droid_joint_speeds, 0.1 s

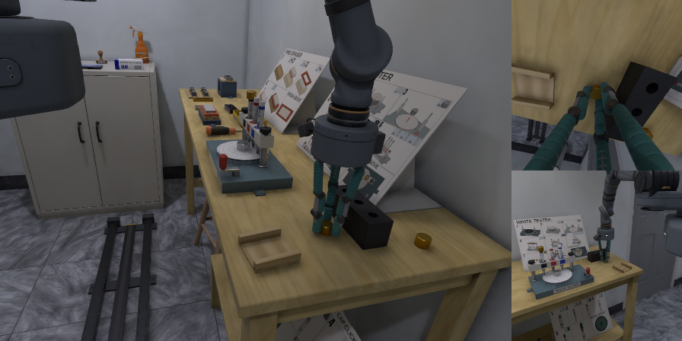R joints -20 72 70 86 -7 28 8, 459 -265 19, 0 1 -100, 92 39 0, 25. Torso joints 888. Base. Camera -30 -422 348, 76 50 -42, 58 -82 6

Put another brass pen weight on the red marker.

[-0.02, 0.02, -0.11, 0.07, -0.01, 0.04, -0.02, 0.85, 0.001, 0.000, 0.000, 0.00]
